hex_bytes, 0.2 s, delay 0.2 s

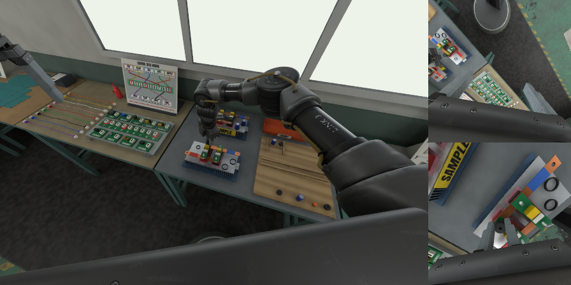R -24 586 463, 0 100 0, 58 0 -81, 23. L -366 170 227, 0 100 0, -94 0 -35, 110. Base. Camera 1532, 0 79 61, 100 0 0

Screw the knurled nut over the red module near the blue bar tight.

7EB7E38048077FD255A8C800800800800800800000800800800
